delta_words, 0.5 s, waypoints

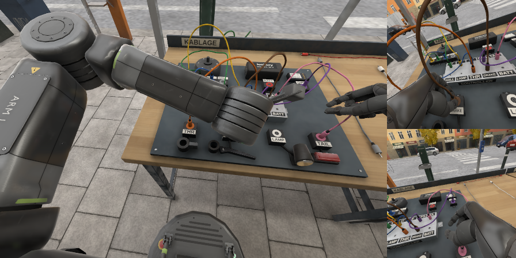R 350 290 266, -55 74 38, 56 -1 83, 2, tips 15 35 124, 16 59 125, 6 43 74, -10 40 66, -22 39 60. L 103 356 265, 26 96 9, 27 1 -96, 0, tips 16 -37 123, 16 -58 125, 6 -44 72, -10 -41 63, -21 -39 57. Base. Camera 419, -2 82 57, 100 2 0

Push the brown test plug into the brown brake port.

R right 0 cw 1 open 1t500500500i500501500m500500500r500500500l501500500 L down 15 near 3 tipaway 0t504467482i507534480m500500495r500500495l500500496 B500500500
